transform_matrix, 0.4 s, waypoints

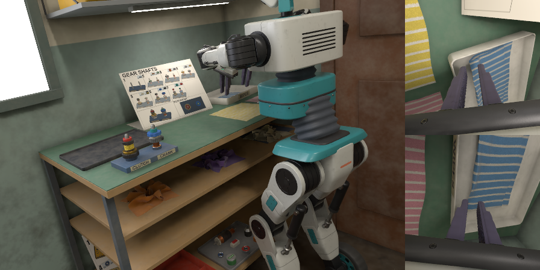R 695 -297 72, 38 -2 -93, 90 25 36, 18. L 639 -104 71, 40 -13 -91, 90 26 36, 23. Base. Camera -799 937 429, 81 -49 -31, -55 -83 -14
right matrix: -0.222 0.899 0.377 0.695 0.968 0.250 -0.025 -0.297 -0.117 0.359 -0.926 0.072; gripper: 0.018
left matrix: -0.185 0.897 0.400 0.639 0.957 0.257 -0.133 -0.104 -0.222 0.359 -0.907 0.071; gripper: 0.023
base: 0.000 0.000 0.000

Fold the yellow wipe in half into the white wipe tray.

right matrix: -0.204 0.948 0.246 0.623 0.976 0.215 -0.020 -0.256 -0.072 0.236 -0.969 0.088; gripper: 0.027
left matrix: -0.189 0.945 0.268 0.576 0.969 0.223 -0.103 -0.060 -0.157 0.240 -0.958 0.088; gripper: 0.028
